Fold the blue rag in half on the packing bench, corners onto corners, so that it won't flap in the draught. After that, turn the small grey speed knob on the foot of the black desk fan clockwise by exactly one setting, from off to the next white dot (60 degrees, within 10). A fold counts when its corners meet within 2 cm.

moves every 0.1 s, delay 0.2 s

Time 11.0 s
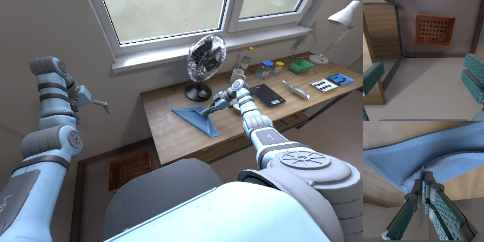C553 R542641370440580504493499400002e573592308 L401608334500600500407500464120e422569281

R514485482500491500500
R502481474500485500500
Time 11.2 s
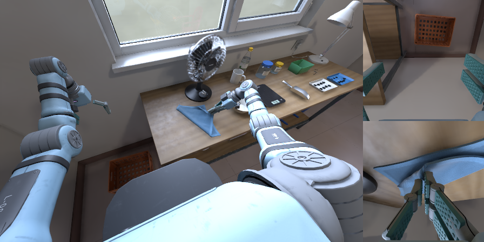C553 R550640371439579506489499401002e578591307 L401608334500600500407500464120e421569281

R496482473500484500500
R495487478499488501500
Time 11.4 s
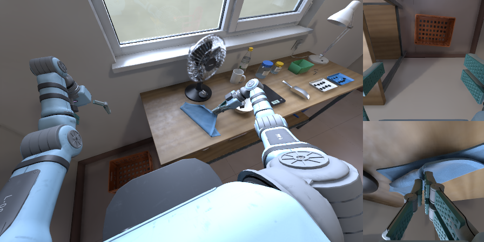C553 R552636366439579502496500400002e581591305 L401608334500600500407500464120e421569281

R497492487499492501500
R499497495
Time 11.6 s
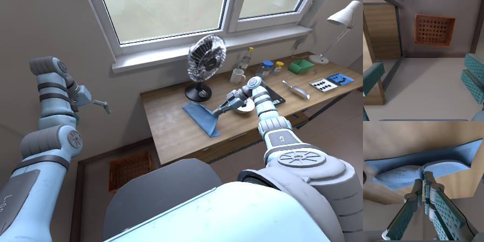C553 R551633361440580496507501400002e583591303 L401608334500600500407500464120e422569281

R499500499499499501500
hold
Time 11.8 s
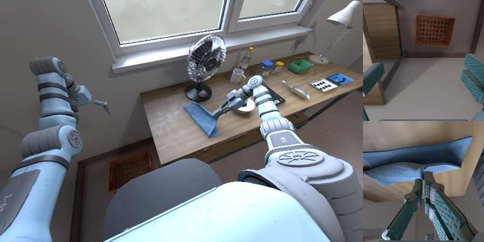C553 R551631359440579493511500401002e583591303 L401608334500600500407500464120e422569281

hold
hold
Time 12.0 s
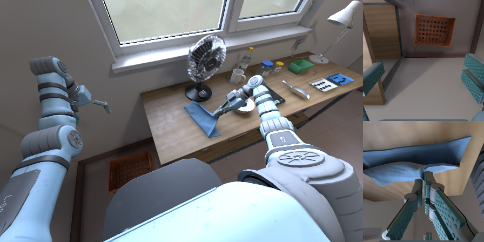C553 R551632359439579493511499401002e583591303 L401608334500600500407500464120e422569281

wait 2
R500497493500498500500
R500494486500497500500
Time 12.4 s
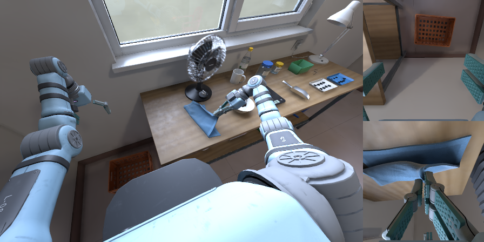C553 R551631359439579493511499401002e583591304 L401608334500600500407500464120e422569281

R501493485
R500494488500498501500
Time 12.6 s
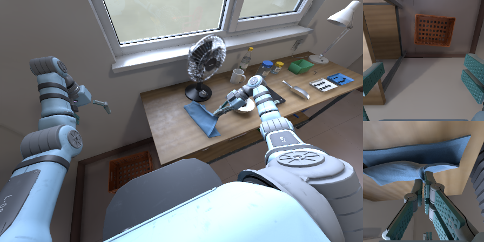C553 R551631357440579492512500401002e585592301 L401608334500600500407500464120e422569281

R500497493
R500499497
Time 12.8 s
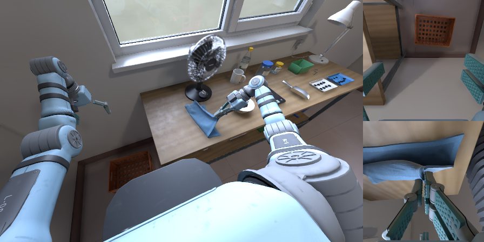C553 R551629355440579492513500401002e588592299 L401608334500600500407500464120e422569281

R500500499499499500500
hold
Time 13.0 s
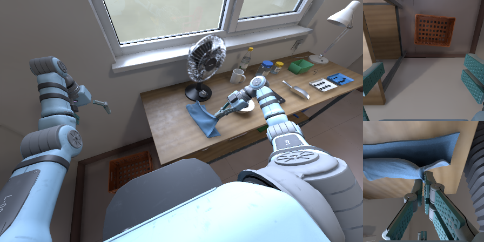C553 R551629354439579491514500401002e588591299 L401608334500600500407500464120e421569281

hold
hold
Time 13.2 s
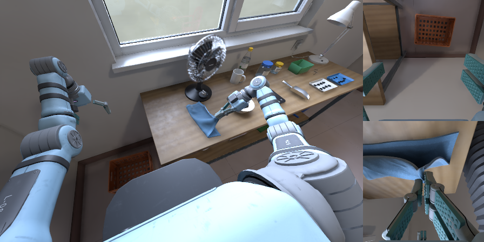C553 R551629353439579490515499401002e588591299 L401608334500600500407500464120e422569281

hold
hold
hold
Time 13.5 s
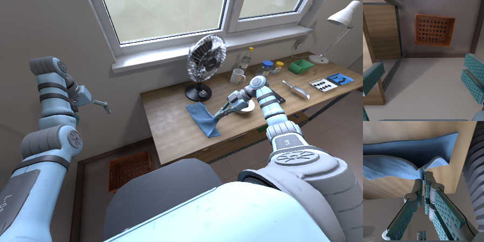C553 R551629353439579490515499401002e588591299 L401608334500600500407500464120e422569281

hold
R492498490
R482496481500499500500
R470496479500497500500
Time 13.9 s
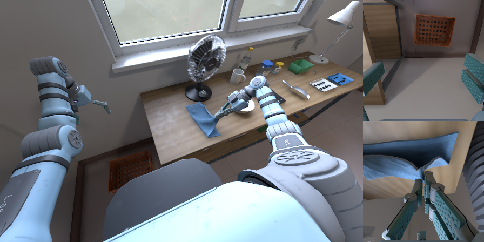C553 R550629353439579490515499401002e589592298 L401608334500600500407500464120e422569281

R461499481499496501500
R457507484
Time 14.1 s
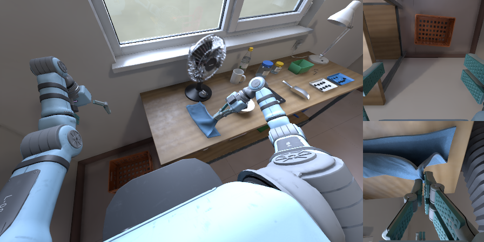C553 R546628349440580491515500401002e589594295 L401608334500600500407500464120e421569281

R461514486
R473519486500500502500
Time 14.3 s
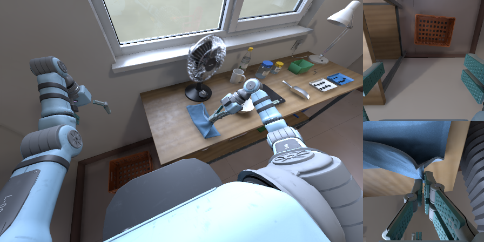C553 R537628345441580489518500402002e585598295 L401608335500600500407500464120e421569282

R489521487500500503500
R514518489499499504500
